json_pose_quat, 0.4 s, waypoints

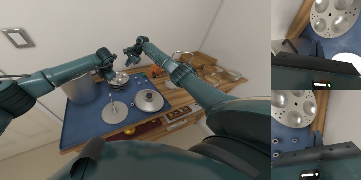R 707 -201 136, 43 37 -83, 77 33 55, 4. L 598 -26 130, 49 10 -86, -73 -49 -48, 3. Base. Camera 106 -30 480, 66 -26 -70, -37 -93 0
{"right": {"position": [0.707, -0.201, 0.136], "rotation": [0.087, 0.503, 0.812, 0.283], "gripper": 0.004}, "left": {"position": [0.598, -0.026, 0.130], "rotation": [0.171, -0.841, 0.473, -0.197], "gripper": 0.003}, "base": [0.000, 0.000, 0.000]}

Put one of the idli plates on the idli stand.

{"right": {"position": [0.708, -0.194, 0.079], "rotation": [0.086, 0.464, 0.831, 0.293], "gripper": 0.007}, "left": {"position": [0.599, -0.027, 0.085], "rotation": [0.161, -0.867, 0.443, -0.161], "gripper": 0.007}}
